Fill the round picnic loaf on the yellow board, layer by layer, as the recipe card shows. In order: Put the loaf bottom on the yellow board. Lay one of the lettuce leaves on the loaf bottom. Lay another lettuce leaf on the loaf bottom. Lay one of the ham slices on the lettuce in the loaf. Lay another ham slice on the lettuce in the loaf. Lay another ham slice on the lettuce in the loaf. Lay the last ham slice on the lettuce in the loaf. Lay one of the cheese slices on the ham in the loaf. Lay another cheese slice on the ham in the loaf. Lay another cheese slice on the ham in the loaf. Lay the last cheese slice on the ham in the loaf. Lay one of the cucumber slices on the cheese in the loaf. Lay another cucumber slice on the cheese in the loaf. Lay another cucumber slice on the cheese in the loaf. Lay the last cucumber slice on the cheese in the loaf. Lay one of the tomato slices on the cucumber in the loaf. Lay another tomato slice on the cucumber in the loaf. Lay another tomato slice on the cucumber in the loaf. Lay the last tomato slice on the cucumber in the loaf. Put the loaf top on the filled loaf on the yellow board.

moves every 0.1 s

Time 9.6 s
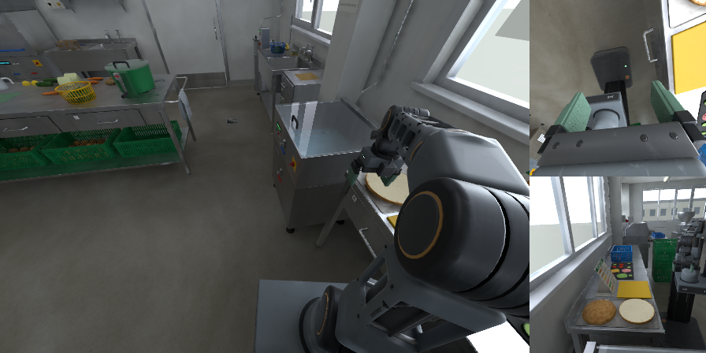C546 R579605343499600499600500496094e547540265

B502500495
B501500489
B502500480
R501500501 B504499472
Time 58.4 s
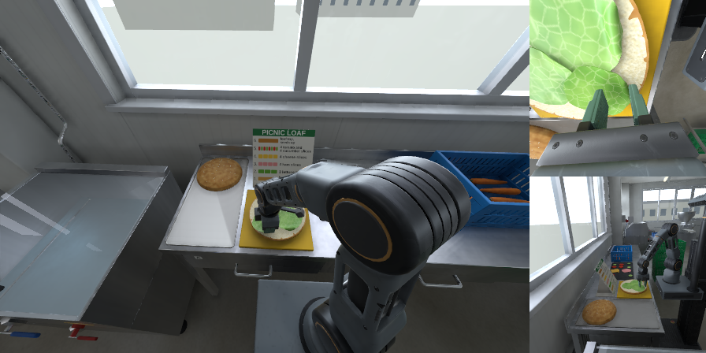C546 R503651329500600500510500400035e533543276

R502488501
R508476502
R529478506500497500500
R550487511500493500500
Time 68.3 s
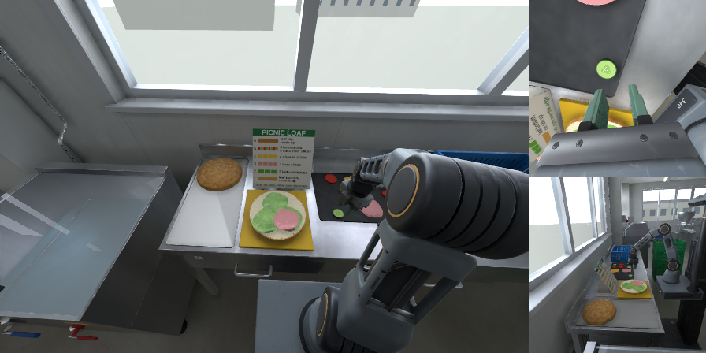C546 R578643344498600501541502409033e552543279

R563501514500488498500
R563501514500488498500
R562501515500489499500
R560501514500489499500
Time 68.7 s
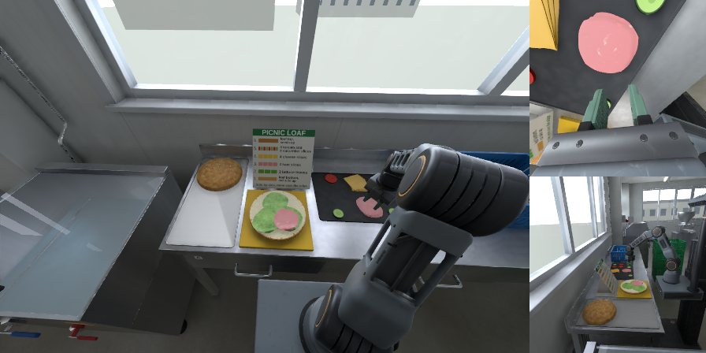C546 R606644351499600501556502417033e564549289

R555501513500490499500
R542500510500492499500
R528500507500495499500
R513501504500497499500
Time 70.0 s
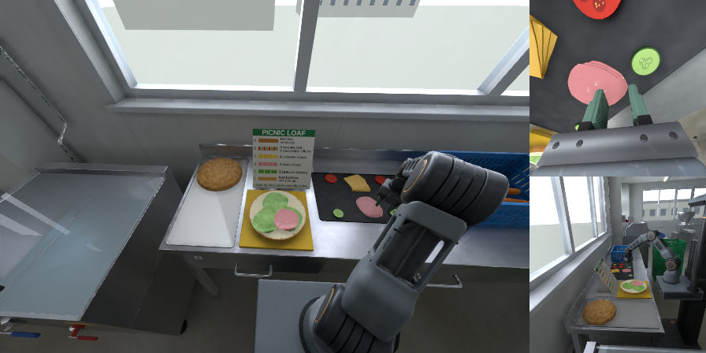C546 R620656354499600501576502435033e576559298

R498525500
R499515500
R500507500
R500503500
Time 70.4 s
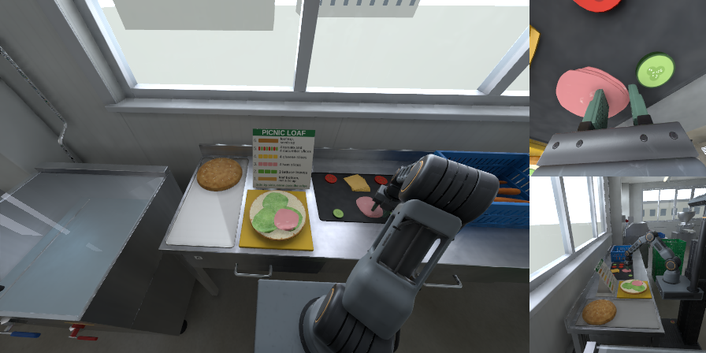C546 R619663354499600501577502436034e578562300

hold
hold
R499503501500500499490
R497502502
R496502504499500500479
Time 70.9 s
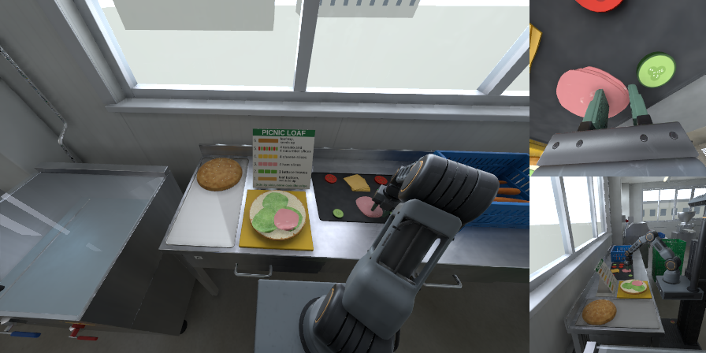C546 R619662354499600502577502437033e577562300

R495502505
R494502504500500500473
R495502504
R497502502
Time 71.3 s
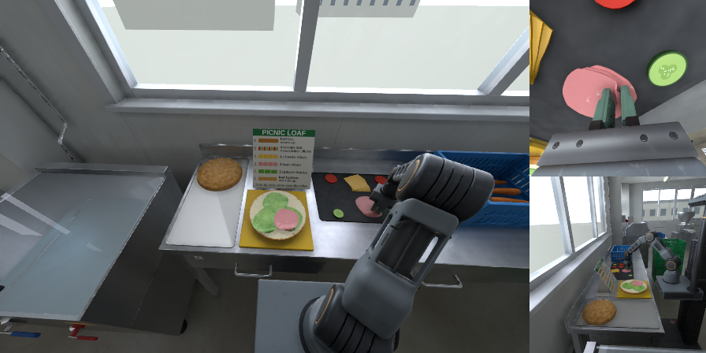C546 R617662356499600502577502437013e576562301

R499502501
R500502500499501500497
hold
hold
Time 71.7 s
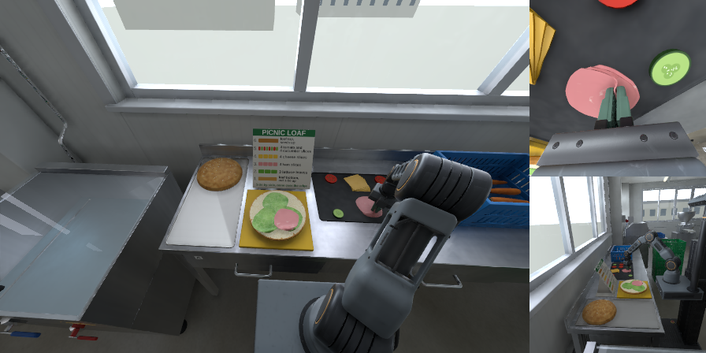C546 R616662356499600501577502436003e576562301

R498490499500500500508
R494478499
R489462499
R484453499
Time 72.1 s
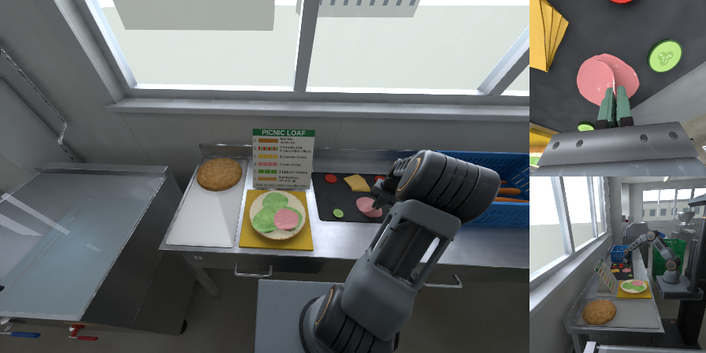C546 R614656356499600501577502436003e572557297

R473454500500503500500
R461461501500507500500
R448476502499510500500
R439488502500513501500
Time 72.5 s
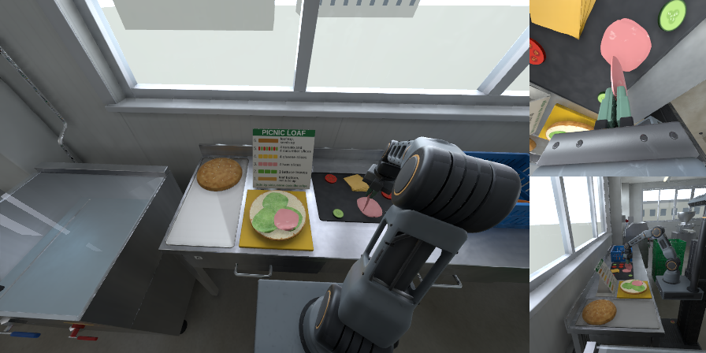C546 R597637356500600501571501429003e561549289

R435494503500514501500
R434495503500514501500
R434496503500514501500
R434495503500514501500
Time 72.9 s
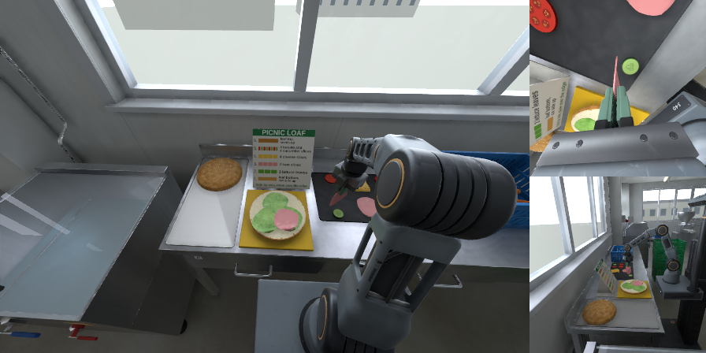C546 R569634357500600501554501416003e550545284

R435495503500514501500
R435495503500514501500
R434495503500514501500
R434496503500513501500
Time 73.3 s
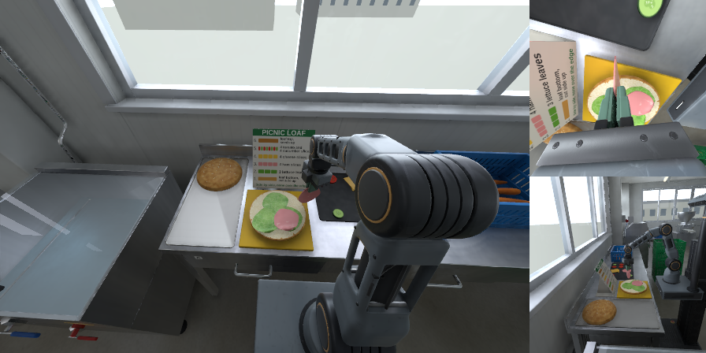C546 R540632358501600501536501407003e542544282

R435496503501513501500
R434496502501514501500
R435497499500513501500
R442500493500512501500
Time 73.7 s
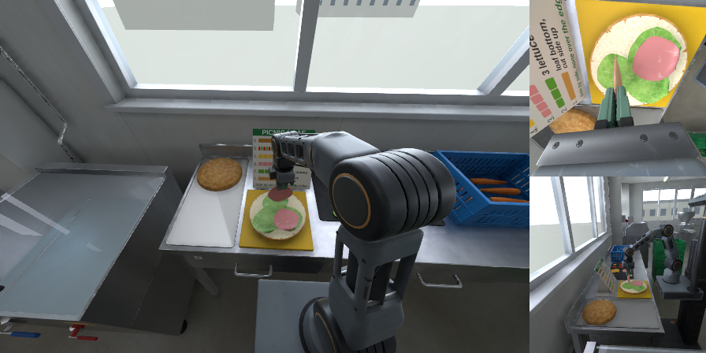C546 R512630358501600501517501401004e535545284

R464510478500508501500
R488519465
R500524461
R502526464
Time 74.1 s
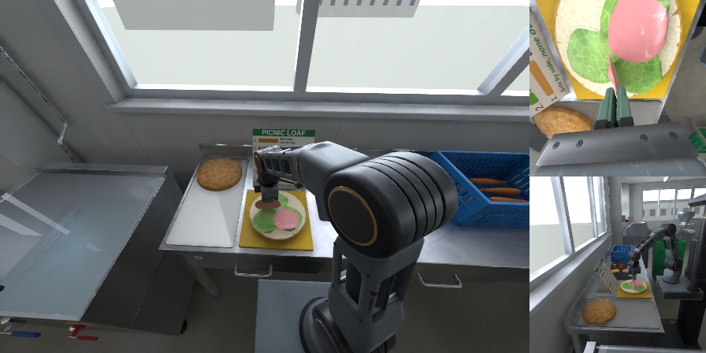C546 R503637345500600502510502400004e533543279

R502528467
R503526468
R503521473
R502516481
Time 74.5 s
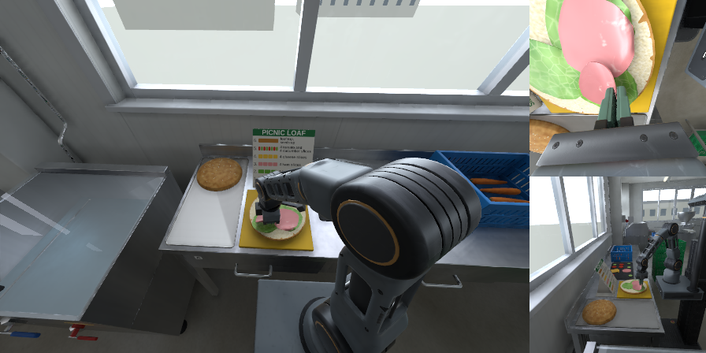C546 R504648331501600502510502400004e534542275

R501508490
R500502497
hold
hold
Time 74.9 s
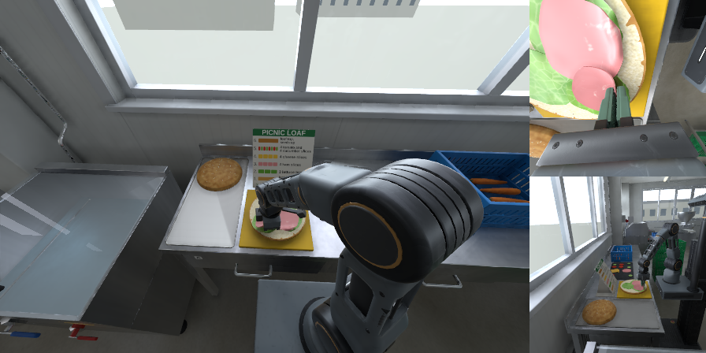C546 R505651329501600501510501400004e534542274

R500500500500500501530
hold
hold
hold
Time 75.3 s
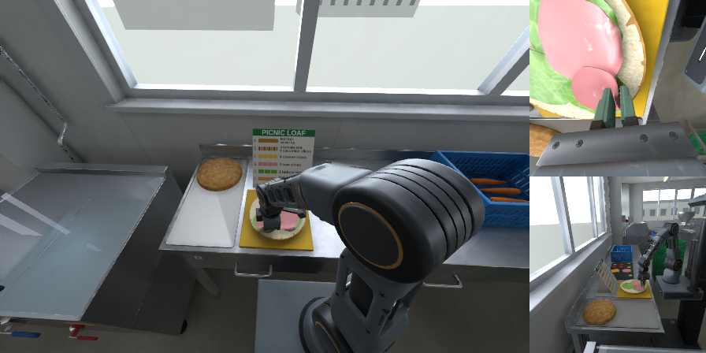C546 R505651329500600501510501400016e534542274

hold
hold
hold
hold
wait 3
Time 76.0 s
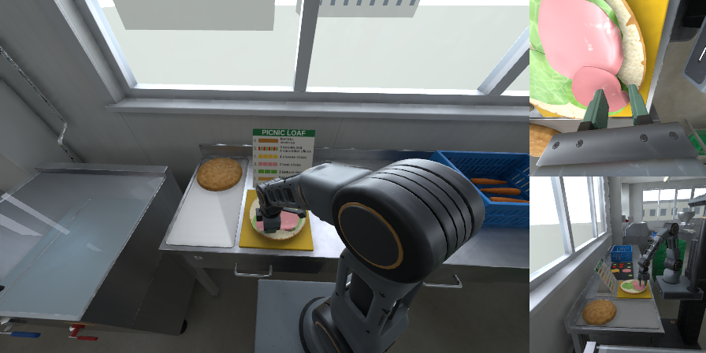C546 R505651329500600501510502400034e534542274

R503488501
R510478502500499500500
R531483507500494500500
R552493513500488499500
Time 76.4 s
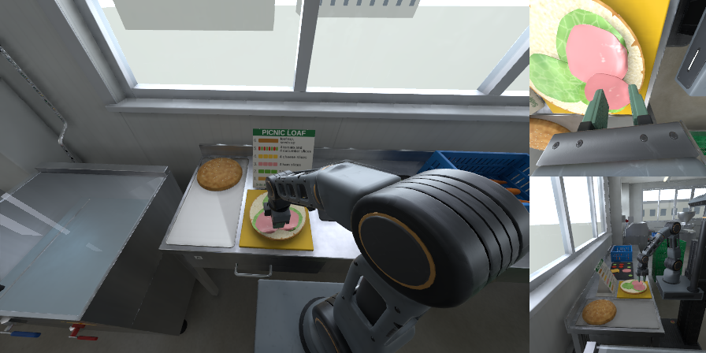C546 R514644331499600501516502401034e538541270

R563499516500484499500
R566500516500483499500
R566500517500482499500
R566501517500481499500
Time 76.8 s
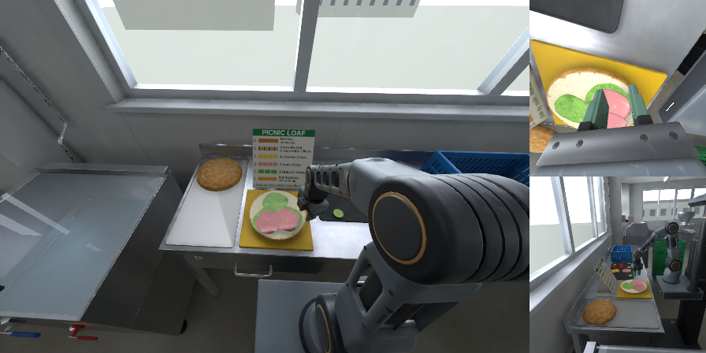C546 R542644339499600501541502409034e543541271

R566501516500481499500
R566500516500481499500
R567500516500481498500
R567501517500482498500
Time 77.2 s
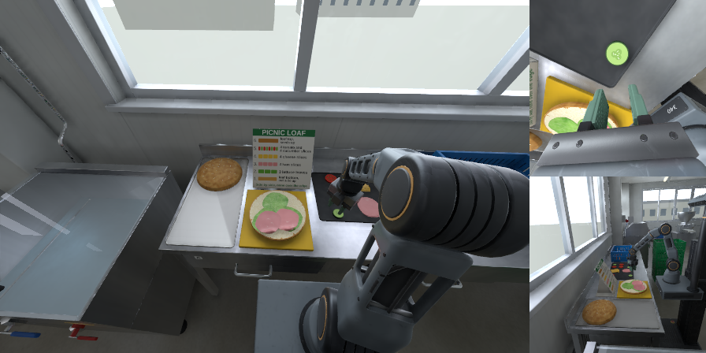C546 R571644346499600501565502424034e549543279

R566501517500482499500
R566501516500481499500
R567500516500481499500
R566500516500482499500
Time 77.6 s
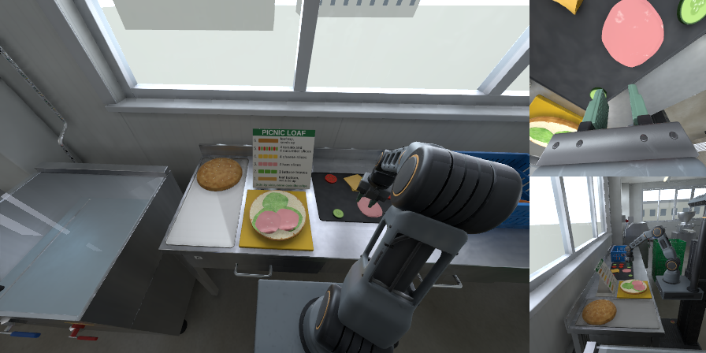C546 R600644353498600501584502445034e561549289

R563501516500482499500
R558501514500484499500
R545501511500488499500
R529501507500491499500
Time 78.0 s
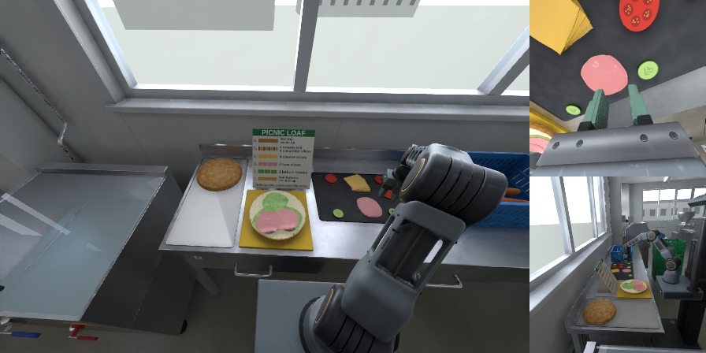C546 R621644358498600500593502464034e574558297

R514501504
hold
hold
hold
R500501499500501500500
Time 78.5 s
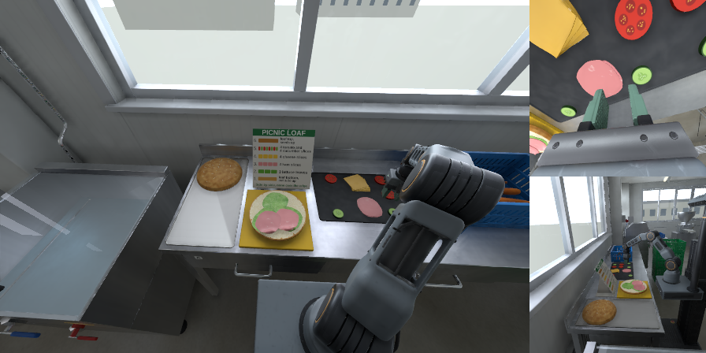C546 R624644359499600500594501466034e576560298

R498506496500506500500
R496512493500512500500
R494515490500516500500
R494517490500517500500
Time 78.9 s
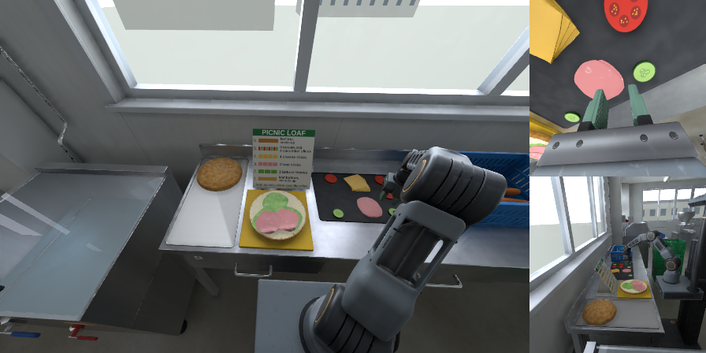C546 R622649356499600500588501452034e576559297

R494522490500516500500
R496526492500513500500
R498528496500507500500
R499526499
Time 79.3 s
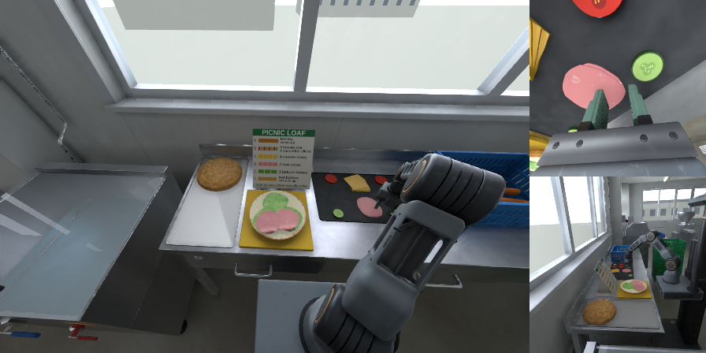C546 R620659353499600501577501436034e577561299

R499517500
R500507500
R500505500
R500504500
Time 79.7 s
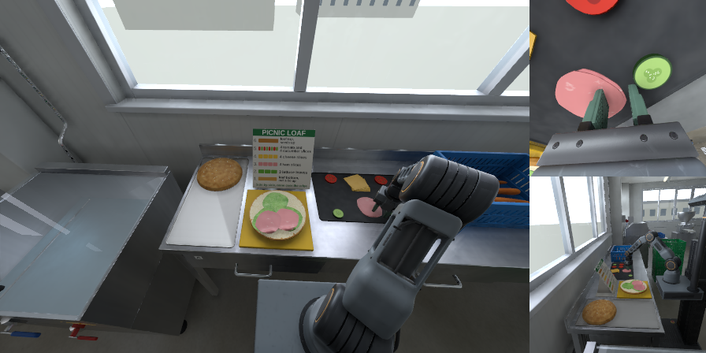C546 R620663353499600501577502436033e578562300

hold
hold
R499503501500500499490
R497503502
R495502504499500500479
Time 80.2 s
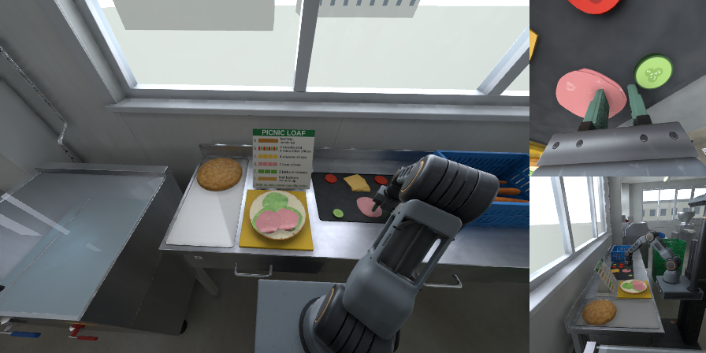C546 R619663354499600501577502436028e578562300

R494502505499500500500
R495502504500500500490
R496502503500500500493
R496502503500500500494
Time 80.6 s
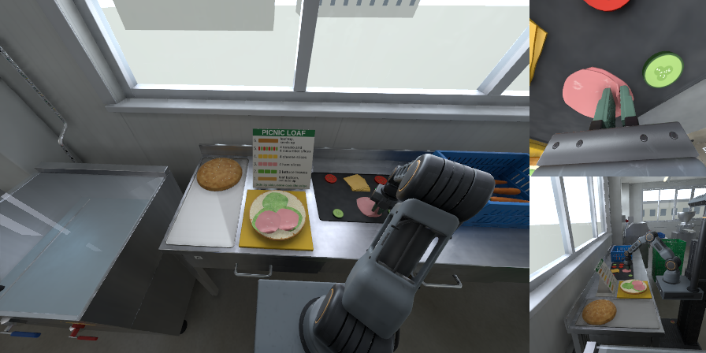C546 R618663355499600501577502436013e577562301

hold
hold
hold
R501502499499499500497
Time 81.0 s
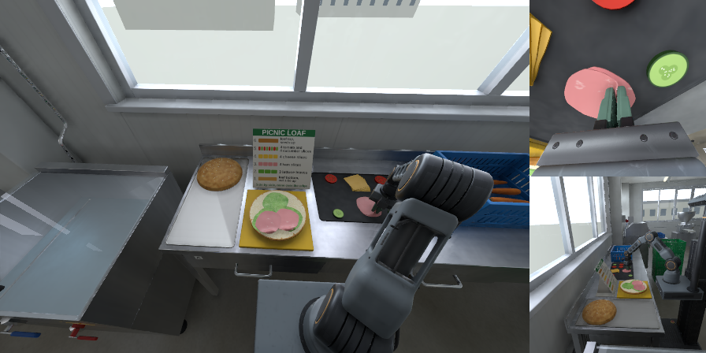C546 R617663356499600501577502436003e577562301

hold
hold
R501502500500500499500
hold
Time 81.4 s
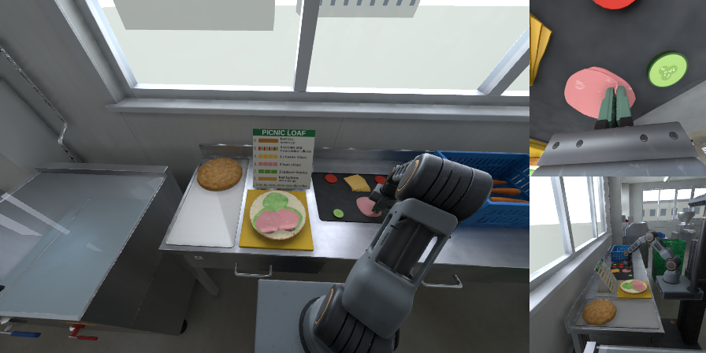C546 R617663356499600501577501436003e577562301

R501502500500500500508
hold
hold
R498490500
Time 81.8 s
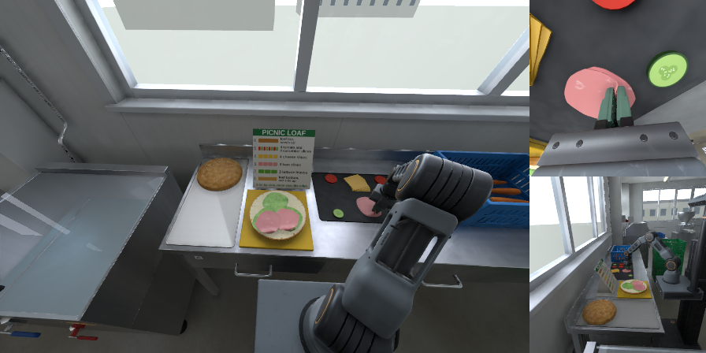C546 R617663356499600501577502436003e577562301

R494477500
R490462501
R485453503500501500500
R473454506500504500500
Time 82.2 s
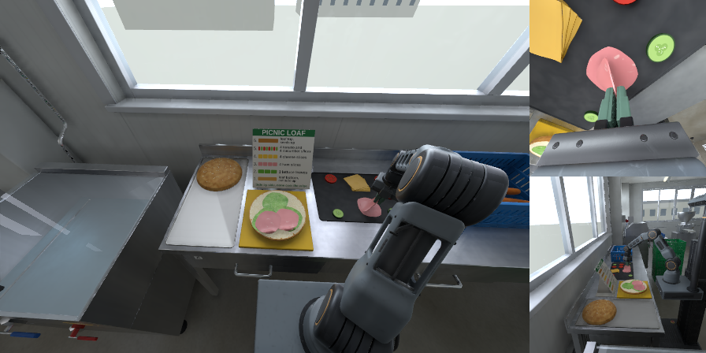C546 R611645357500600502576501435003e570555296

R461462509499507500500
R449475513499511501500
R441487516500515501500
R437494517500516501500
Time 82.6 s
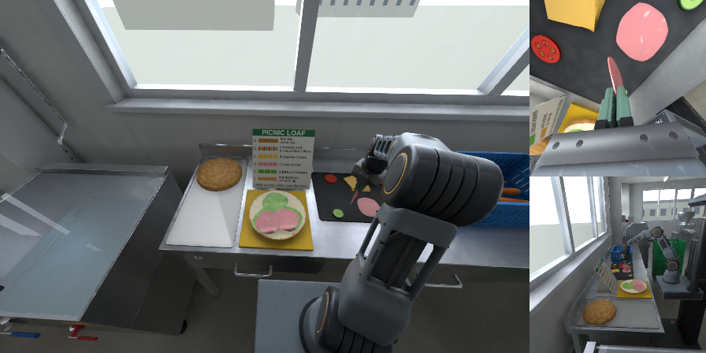C546 R588636362500600501563501422003e559550292

R437495517501516501500
R437495517501516501500
R437494517500515501500
R436494517500515501500
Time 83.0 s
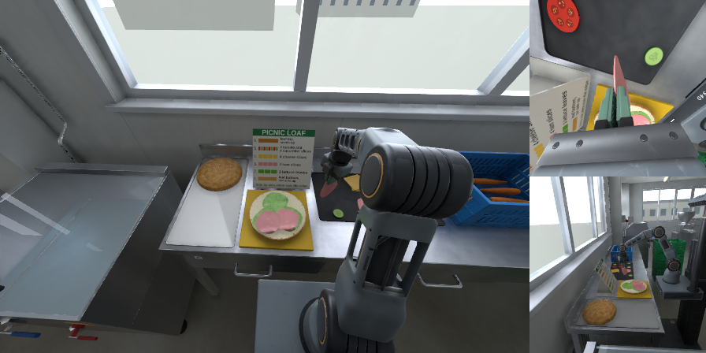C546 R561633369500600501543501410003e550548292

R437495517500516501500
R437495517500516501500
R437495517501515501500
R437496514501515501500
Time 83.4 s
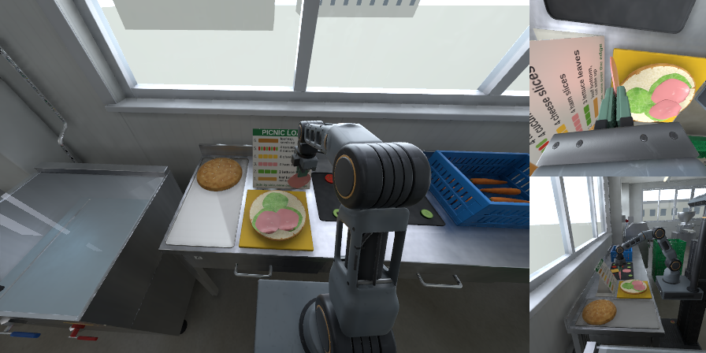C546 R533631376500600501521501402003e541550296

R441500507500514501500
R463509487500509500500
R487519467
R500524461500501501500
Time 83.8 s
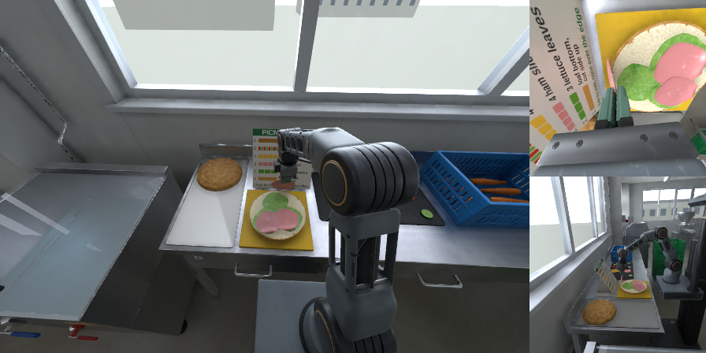C546 R520636368500600501510501400003e536549294

R503527465
R503528467
R503526468
R502521473
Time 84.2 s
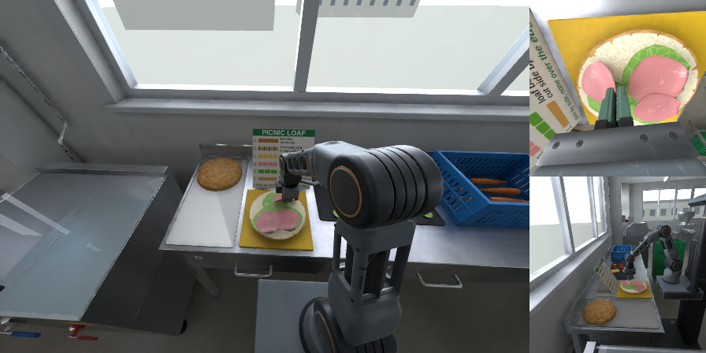C546 R522648353500600501509501400003e536546288

R501516481
R501508490
R501502497
hold
hold
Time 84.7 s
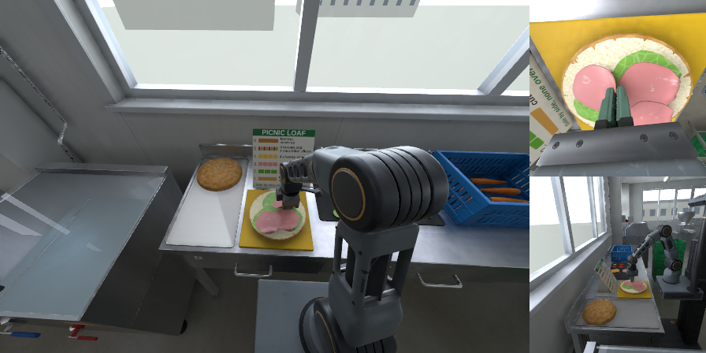C546 R522651350500600501509501400003e537546286

R500500500500500500531
hold
hold
hold
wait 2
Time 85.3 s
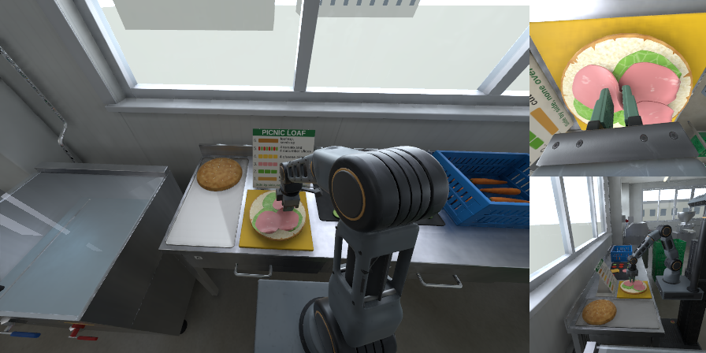C546 R522651349500600501509501400022e537546286

hold
hold
hold
hold
R508491501500499500500
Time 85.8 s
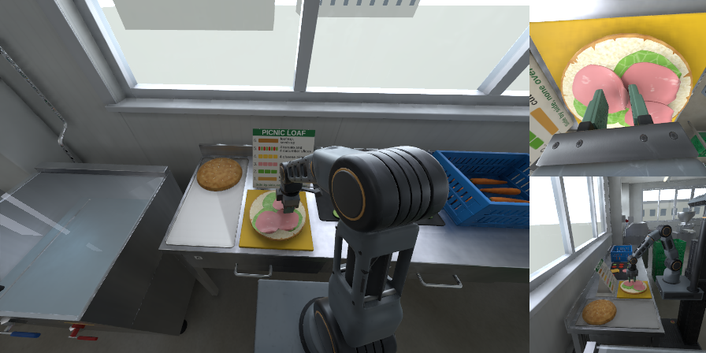C546 R522651349500600501509501400034e537546286

R519484502500496500500
R534485504500488500500
R547491507500480500500
R557496509500474500500
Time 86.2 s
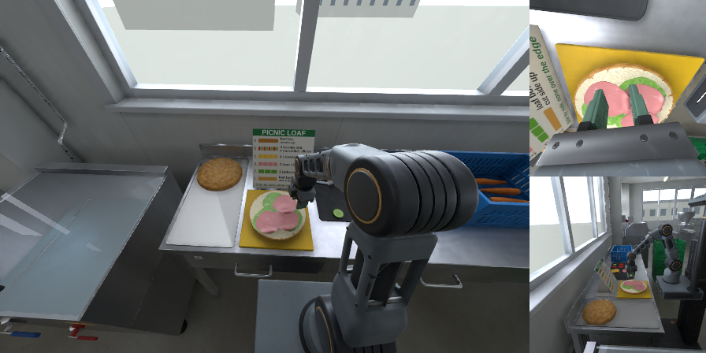C546 R536645351499600501527501404034e541544283

R562498509500470499500
R564500509500468499500
R565501509500468499500
R565500509500469499500
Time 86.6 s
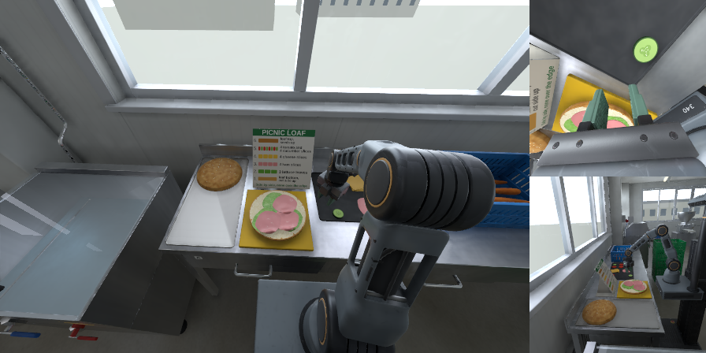C546 R563645356498600501567502426034e550546287

R565500509500469499500
R564500509500469499500
R564501509500468499500
R565501509500468499500
